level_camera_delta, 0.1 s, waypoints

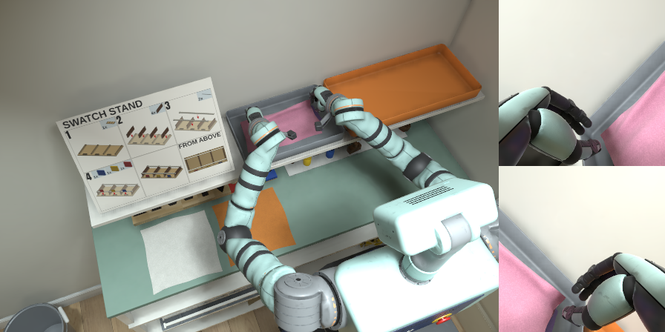R 164 1015 848, -12 94 33, -32 -35 88, 18, tips 13 24 105, 18 54 105, 3 55 105. L -27 1016 779, -12 94 33, 32 35 -88, 17, tips 13 -25 104, 17 -54 105, 3 -54 105. Base. Camera 1449, -3 85 53, 100 4 0

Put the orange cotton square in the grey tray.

R510501462501500499501m500500500 L509501461501500500501t500501500i500500500m500500500 B500501500
